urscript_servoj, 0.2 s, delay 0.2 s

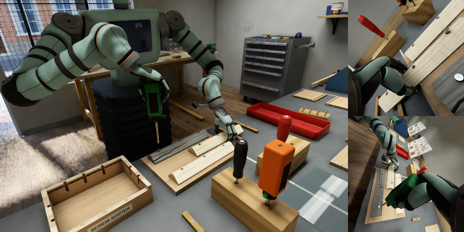R joints 45 47 -30 119 100 -95 35, 422 -108 1038, -7 4 -100, 54 84 0, 36, tips 19 16 104, 16 65 105, 3 65 105. L joints 30 37 -47 103 37 -85 84, 475 156 826, 0 -1 -100, -100 -2 0, 45, tips 12 -10 105, 18 -67 106, 3 -67 105. Torso joints 311. Base. Camera 933 -387 1251, -75 51 -43, 58 81 -5
servoj([0.7818, 0.8154, -0.5165, 2.0739, 1.7404, -1.6610, 0.6125]) # right
rq_move(141) # right
set_thumb([0.019, 0.016, 0.104]) # right
set_index([0.016, 0.065, 0.105]) # right
set_middle([0.003, 0.065, 0.105]) # right
servoj([0.5296, 0.6398, -0.8265, 1.7925, 0.6513, -1.4748, 1.4738]) # left
rq_move(114) # left
set_thumb([0.012, -0.010, 0.105]) # left
set_index([0.018, -0.067, 0.106]) # left
set_middle([0.003, -0.067, 0.105]) # left
set_torso([0.311])
set_base([0.000, 0.000, 0.0000])

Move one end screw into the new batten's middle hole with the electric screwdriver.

servoj([0.7779, 0.8259, -0.4886, 2.0789, 1.7710, -1.6832, 0.6133]) # right
rq_move(188) # right
set_thumb([0.020, 0.040, 0.097]) # right
set_index([0.017, 0.047, 0.101]) # right
set_middle([0.003, 0.058, 0.103]) # right
servoj([0.5289, 0.6389, -0.8278, 1.7905, 0.6492, -1.4729, 1.4738]) # left
rq_move(161) # left
set_thumb([0.012, -0.016, 0.105]) # left
set_index([0.017, -0.065, 0.105]) # left
set_middle([0.003, -0.065, 0.105]) # left
